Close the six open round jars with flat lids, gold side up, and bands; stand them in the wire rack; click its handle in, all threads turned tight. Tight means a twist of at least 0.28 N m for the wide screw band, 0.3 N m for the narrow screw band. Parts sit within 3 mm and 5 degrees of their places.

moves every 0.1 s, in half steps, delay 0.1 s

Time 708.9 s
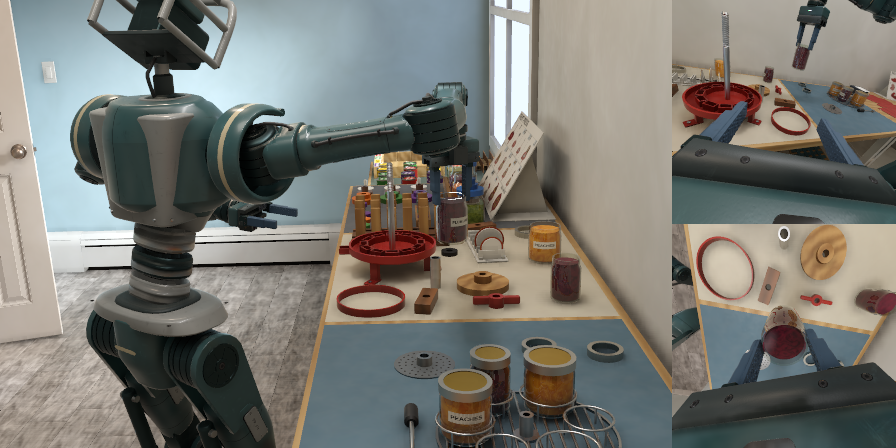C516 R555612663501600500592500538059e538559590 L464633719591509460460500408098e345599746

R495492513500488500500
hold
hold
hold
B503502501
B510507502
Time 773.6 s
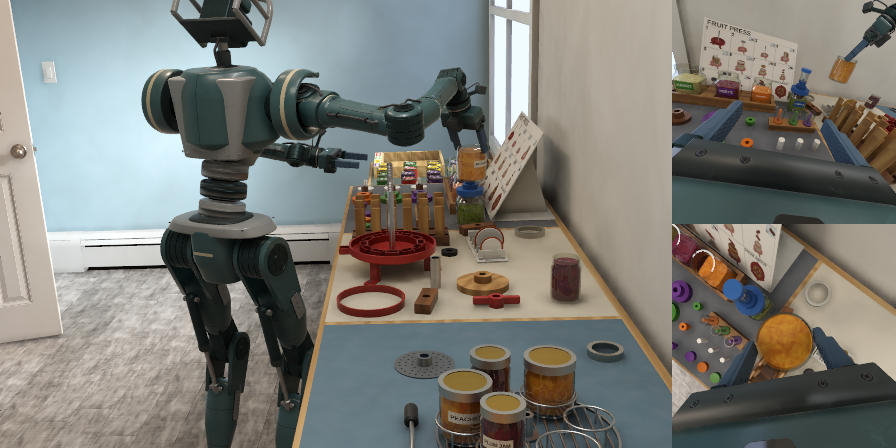C516 R586613798528591531576500435078e537579716 L516632874597508476476499403110e390609887

R423508598502446501500
R423508598500446500500
R423506598500446500500
R424506596500446500500
R424506596502446501500
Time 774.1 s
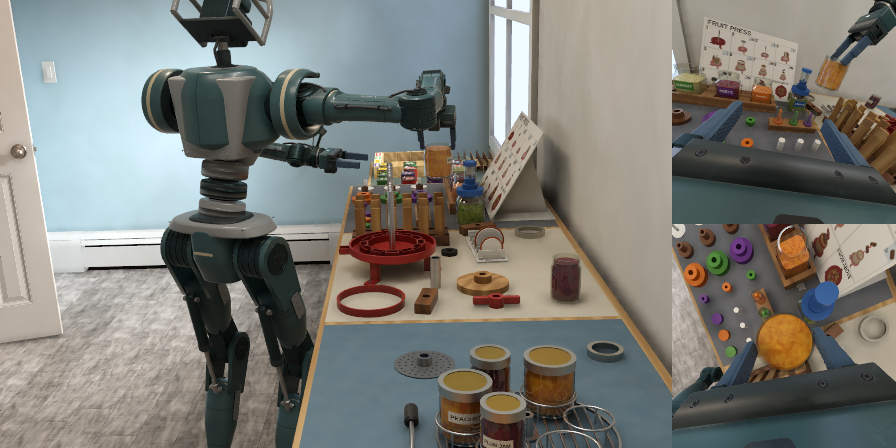C516 R566615824508591541598500480078e546572729 L516633874597508476476499403110e390609887

R424506594502446501500
R424506594501446498500e526472594
R424506594501446498500e520468605
R424504594502446501500e513474607
R424504588502450501500e506482604
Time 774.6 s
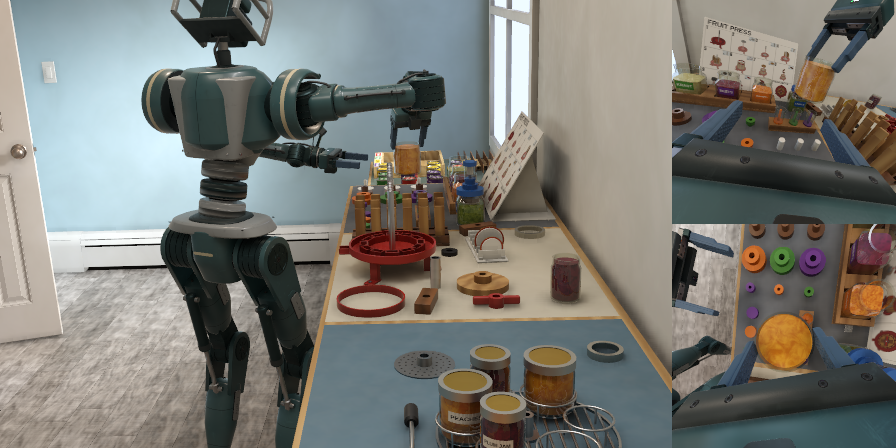C516 R545618849488591540595500530078e554564753 L516633874597508476476499403110e390609887

R424506577502456501500e499490599
R429506562500468500500e494494583
R436506543500480500500e493498563
R439506529503490499500e492498546
R438506518e493494532
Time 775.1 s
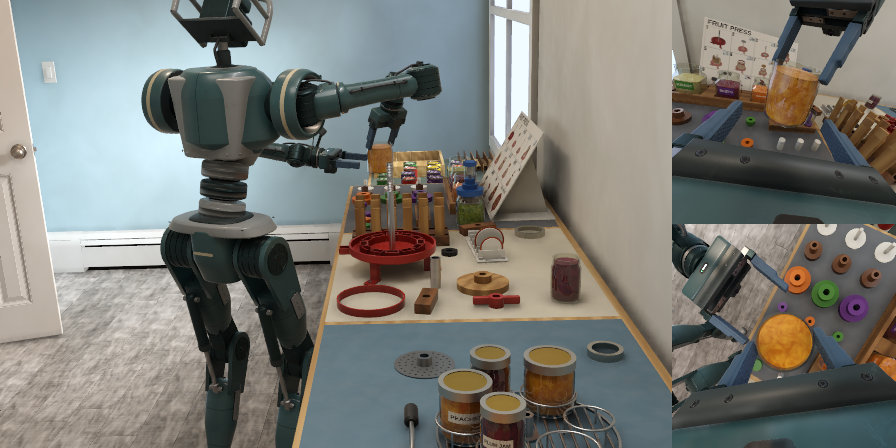C516 R526621868474591533579501561078e554562777 L516633874597508476476499403110e390609887

R442506515500498500500
R447504513
R459504509
R473502505
R487500502
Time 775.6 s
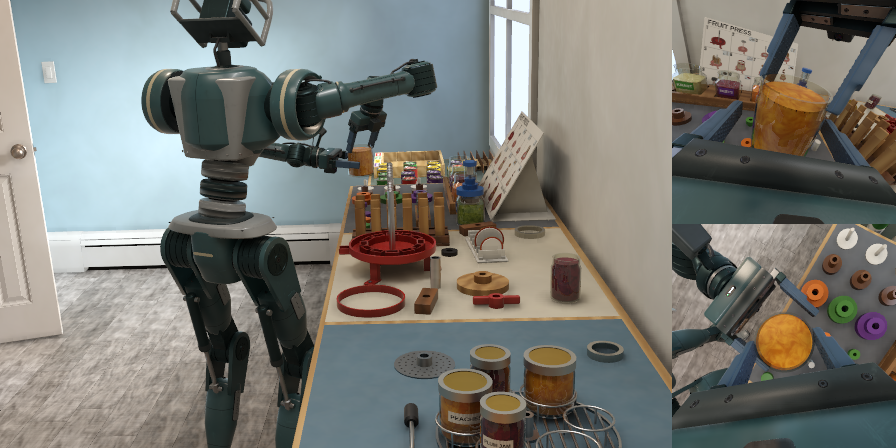C516 R512624872474591532578500563078e552561785 L516633874597508476476499403110e390609887

hold
R498496499
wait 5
L501500498
hold
hold
hold
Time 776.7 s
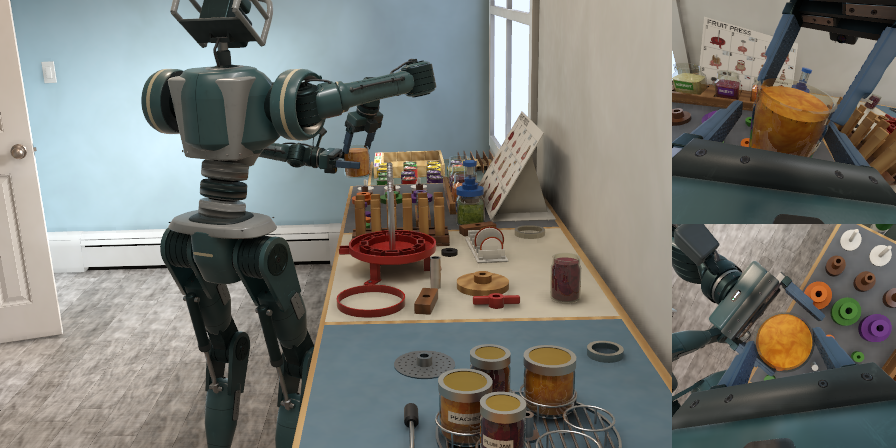C516 R510624873474591532578500563078e552561786 L516633874597508476476499403110e390609887

L499502496
L498506495502500501460
L498504495502500501460
L498502499500500500460
L500500500500500500460
L500500500500500500460
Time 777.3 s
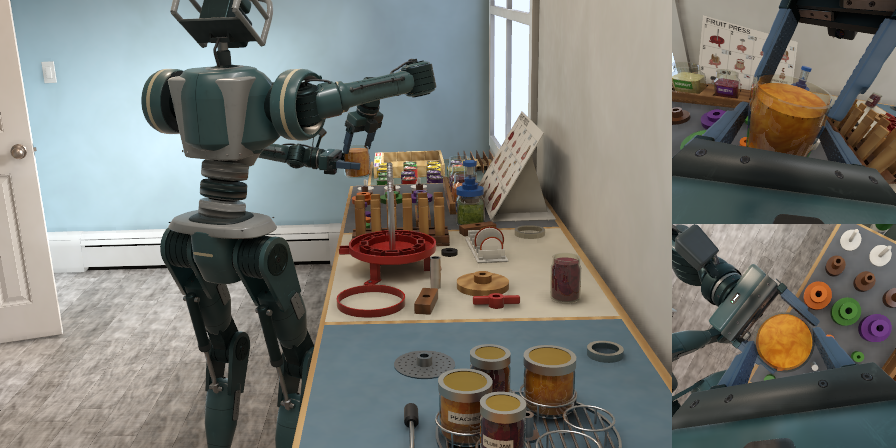C516 R510624873474591532578500563078e552561786 L516633873597509476476500403091e390610886

L500498500500500500460
L500498500500500500490
L500498500500500500490
L500498500500500500490
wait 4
R498500499500500500516
hold
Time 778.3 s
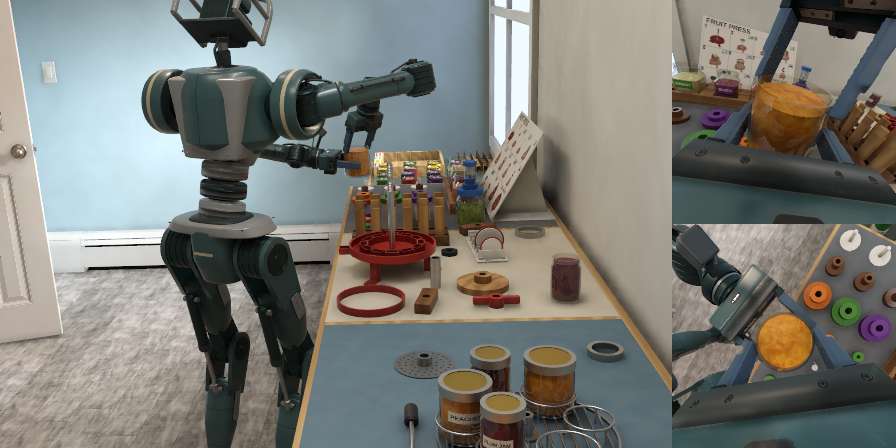C516 R510624873474591533578500563078e552561786 L516633873597509476476500403081e390609886

hold
R501500498 L501496498
hold
hold
R500492500
R500476500
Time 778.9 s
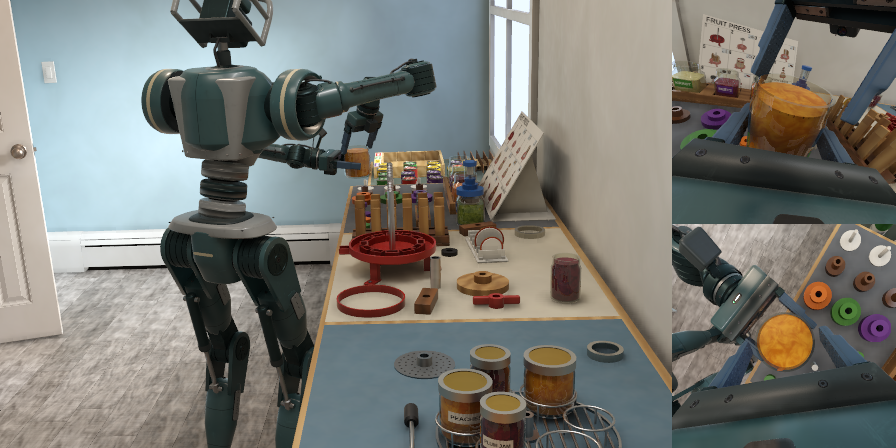C516 R510624873474591533578500563094e552561786 L516634873597509476476500403081e390609886

R511460487498502499496
R530452464495506496500
R554462438492508493500
R577488415488512492500e512494417
R588508402486514491500
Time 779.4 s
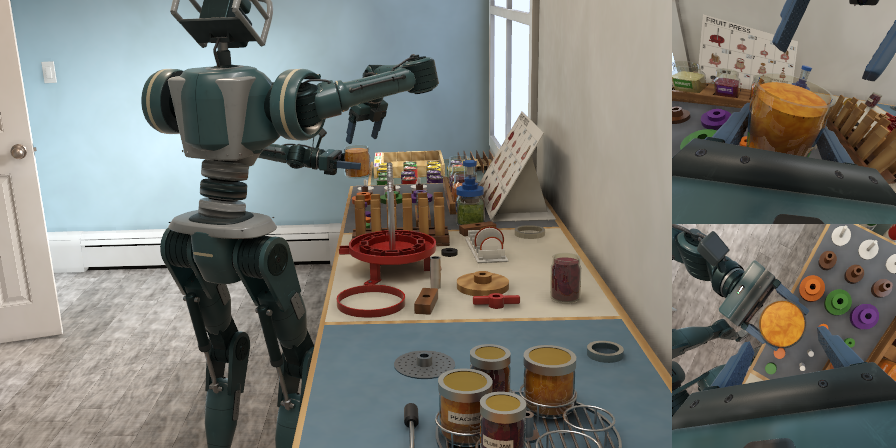C516 R516615866477592531580500560090e553558778 L516634873597509476476500403081e390609886

R591512399484514490500
R591512399482514490500
R591512399482514490500
R591514399482514491500
R592514397482514491500
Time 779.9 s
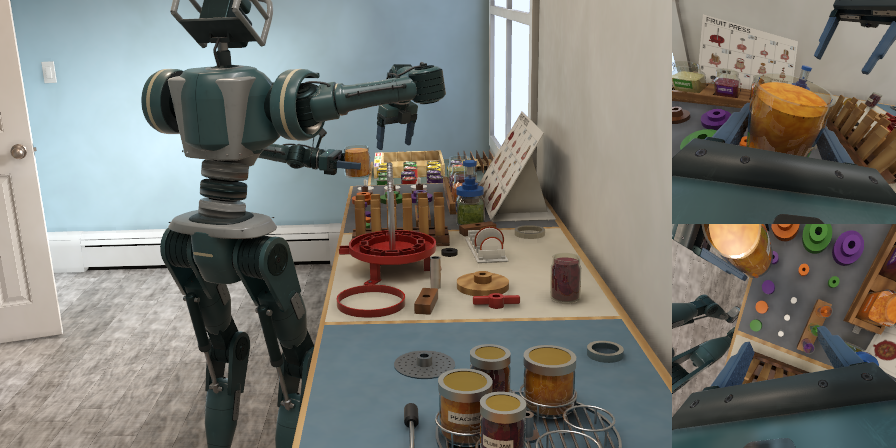C516 R540617840489597520587500549090e554562754 L516634873597509476476500403081e390609886

R590514396482514491500
R588516395482514491500
R584524394480516491500
R580532393478518490500
R575540391475518491500
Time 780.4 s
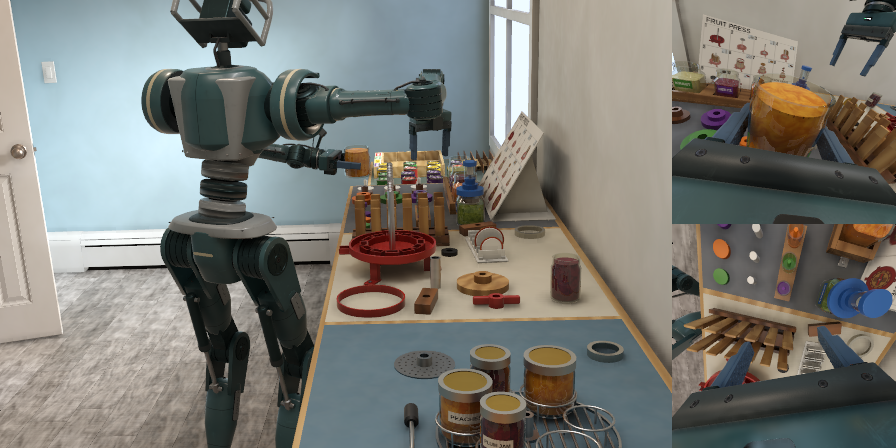C516 R563621812498600505593500537090e550569736 L516634873597509476476500403081e390609886

R569548389475518493500
R562556390475520493500
R556562390473520493500
R551566391473520493500
R547568391472522494500e493510489 Le500498500
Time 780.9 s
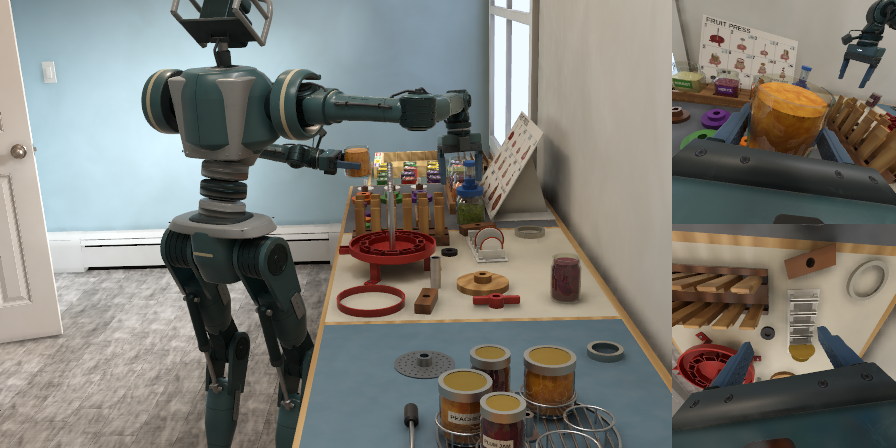C516 R581635783503598482598501520090e545573726 L516634873597509476476500403081e390609886

R542564398473520497500e500508500
R538556412476518496500
R529544430480514497500
R520528454488510498500
R511516476494504500500
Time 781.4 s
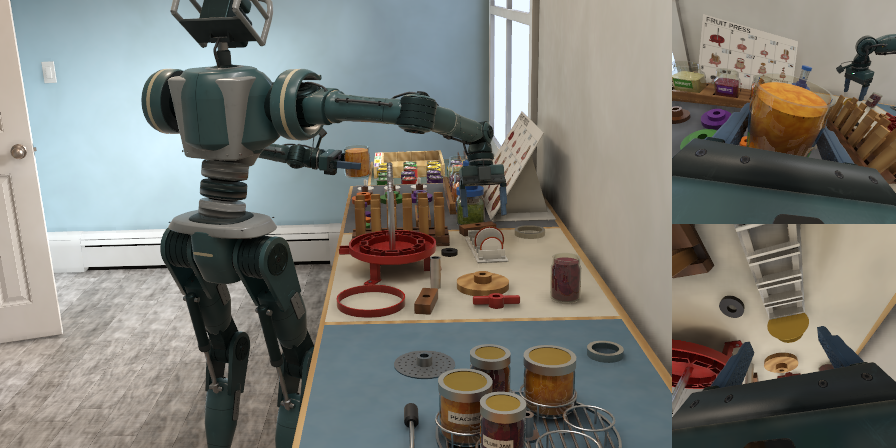C516 R591651758501592460600500502090e545574726 L516634873597509476476500403081e390609886

R503506491
hold
hold
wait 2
R500508500
R498518499
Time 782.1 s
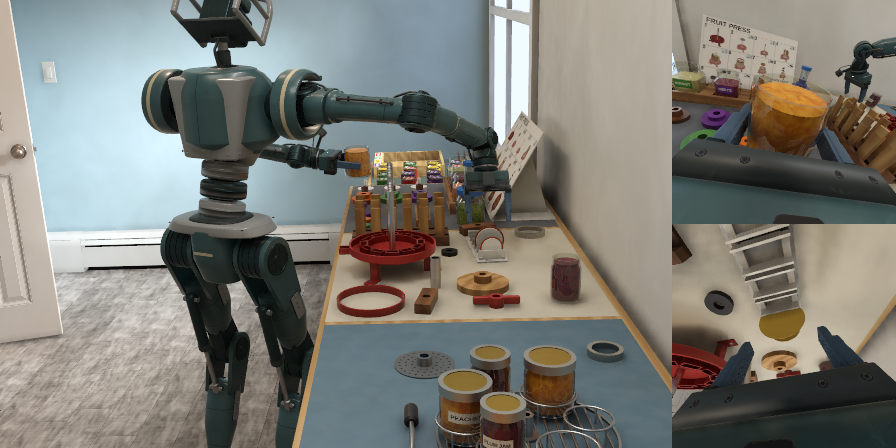C516 R593653755500591458600500501090e545574727 L516634873597509476476500403081e390609886

R498534499
R499546497
R501544498
R500534500
R500526500501500498500
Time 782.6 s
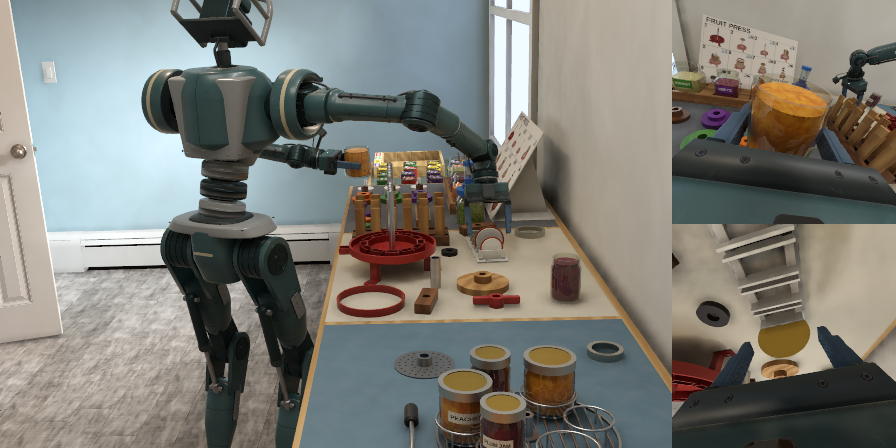C516 R592662754500591458600501501090e548574731 L516634873597509476476500403081e390609886

R498520499
R500512500
R500506500
R500504500
hold
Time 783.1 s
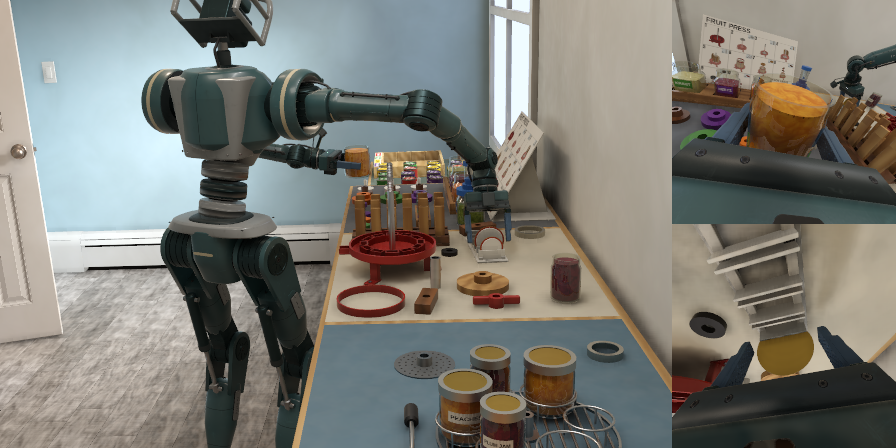C516 R592666754500591458600500501090e549574734 L516634873597509476476500403081e390609886

hold
R500498500500500500484
hold
hold
hold
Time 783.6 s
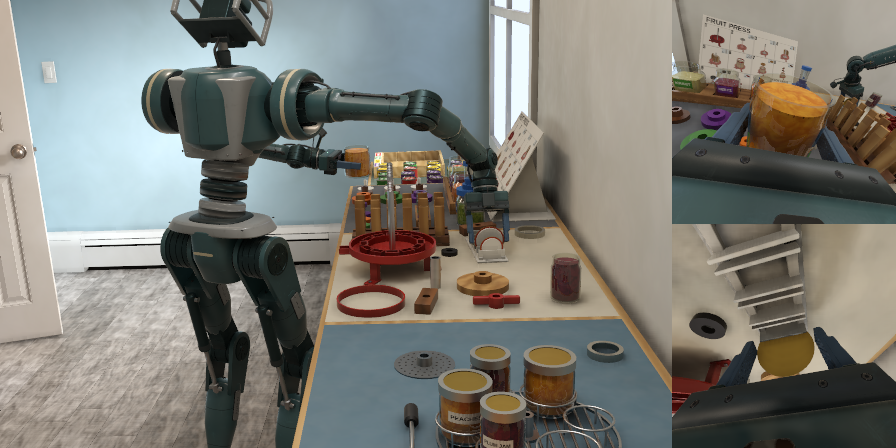C516 R592667755500591458600500501077e549574734 L516634873597509476476500403081e390609886

hold
R499500497500500500495
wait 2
R500500500
R500498500
R500488500
R500472500
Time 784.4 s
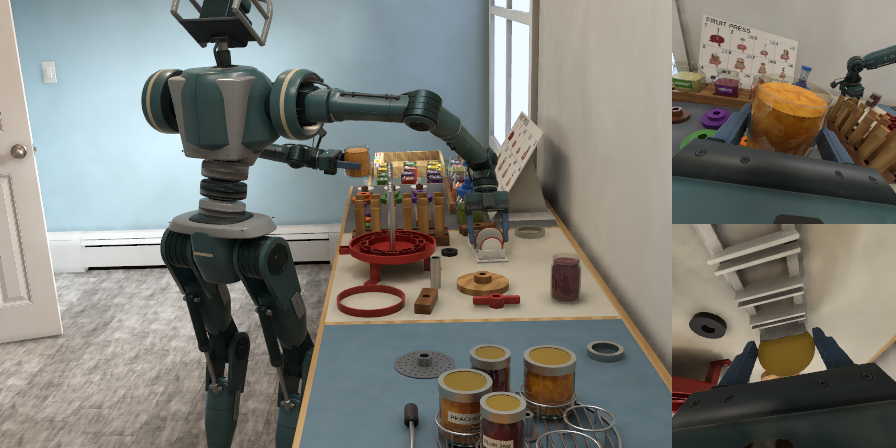C516 R592666754500591458600500501077e549574734 L516634873597509476476500403081e390609886

R497450501
R496434505502500501500
R493428527510496501500
R486430552518490502500
R476434585529484502500
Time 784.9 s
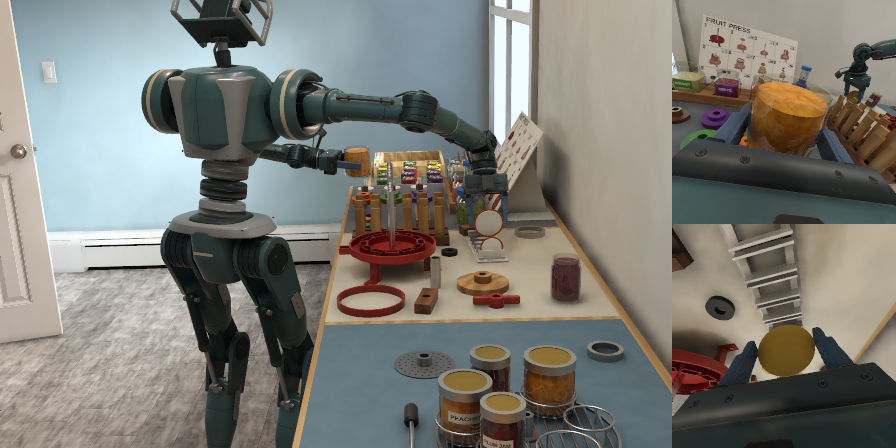C516 R592653757501592461600500502077e545574727 L516634873597509476476500403081e390609886

R470440608539480503500
R466442620542478506500
R466442621542478508500
R464440621543478509500
R460440619543478511500
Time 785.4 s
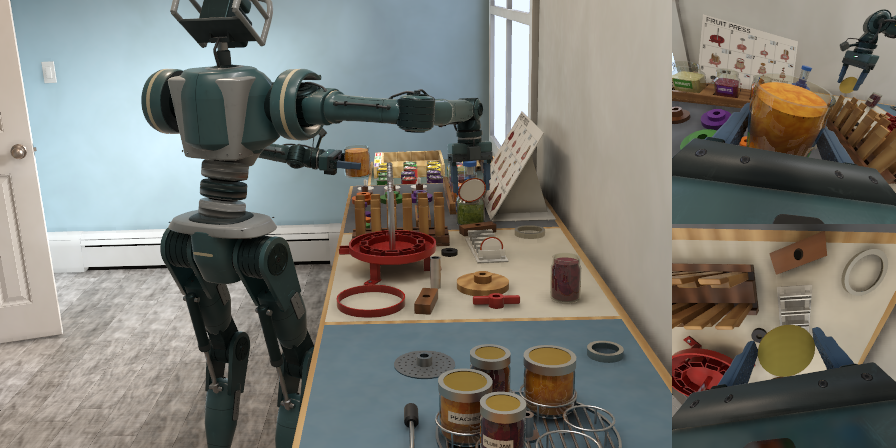C516 R584637784501600493598500519077e544574725 L516634873597509476476500403081e390609886

R452442619544478513500
R443446618543476515500
R432454614543476517500
R423458611544476520500
R412464605543476522500
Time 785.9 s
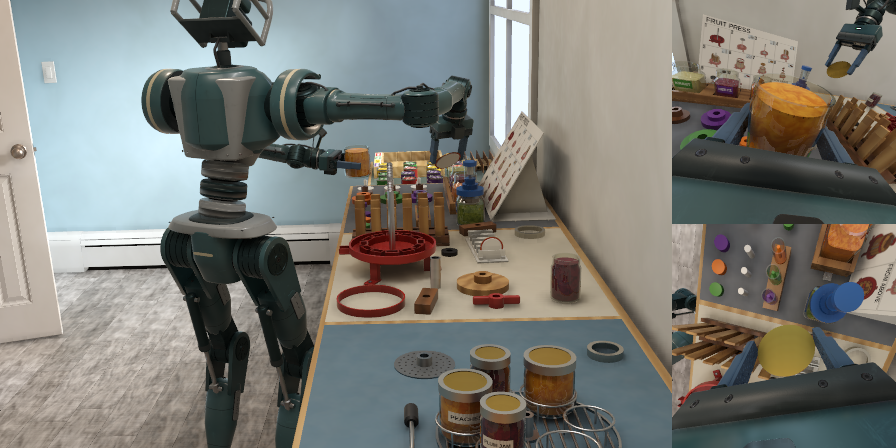C516 R571622816486594530592501540077e547571731 L516634873597509476476500403081e390609886

R406470598541476521500
R399476594540478525500
R394478590539478527500
R393478587537476528500e516490546 Le500500500
R396480584535478527500
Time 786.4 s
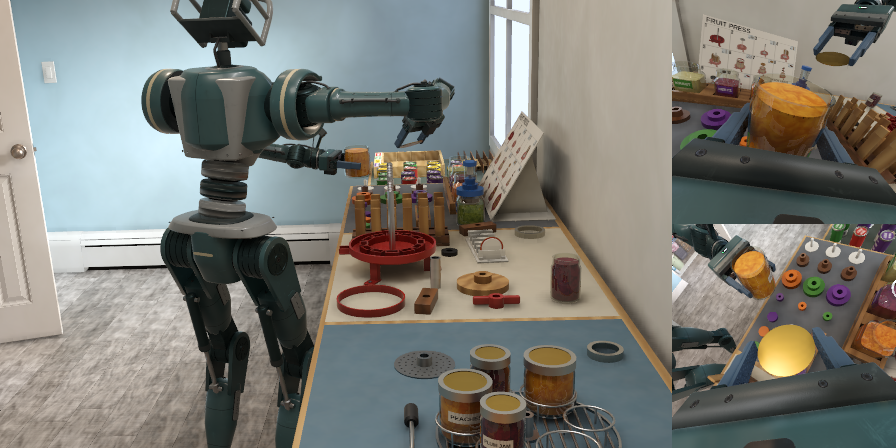C516 R545614842459572556581500559077e551570739 L516634873597509476476500403081e390609886

R407486577529482525500
R417496566522486521500
R434504555514490514500
R445512546508494507500
R453516543505498504500
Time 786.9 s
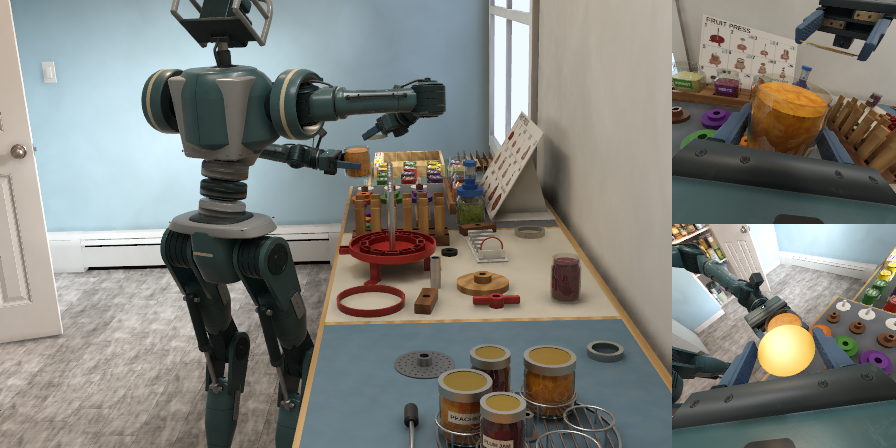C516 R522611861437548562570500571077e555570754 L516634873597509476476500403081e390609886

R456520542e504502548
R459520537e502500547
R466518530500500500500e501502540
R477514522e501502528
R487508512
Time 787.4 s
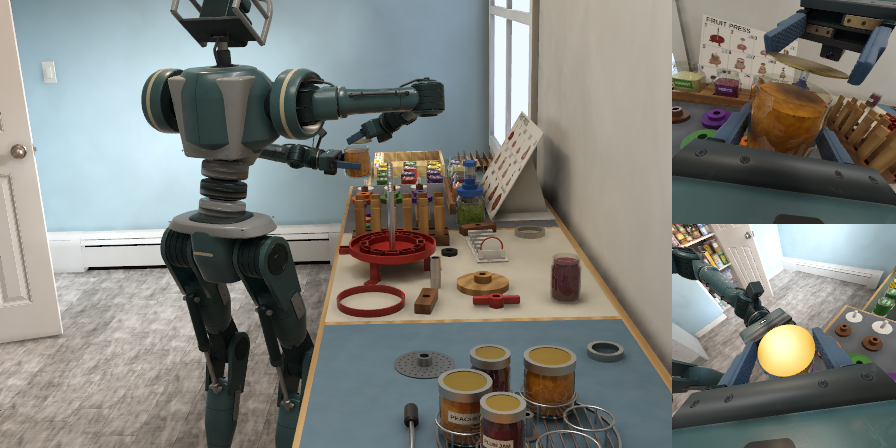C516 R511616872436545562569500572077e555571766 L516634873597509476476500403081e390609886

R494502504
hold
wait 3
R498502499
R498504499
R498508499
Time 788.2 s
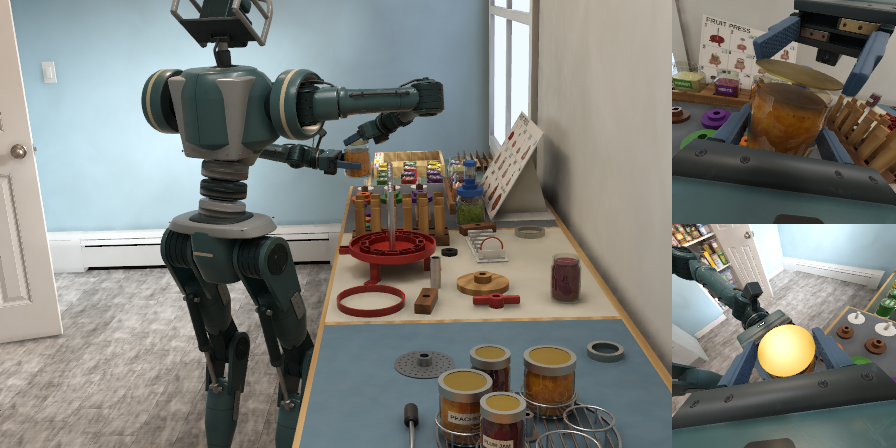C516 R509617874436545562570500572077e555571768 L516634873597509476476500403081e390609886

R500510500
R500508500
R500506500
hold
R499502497
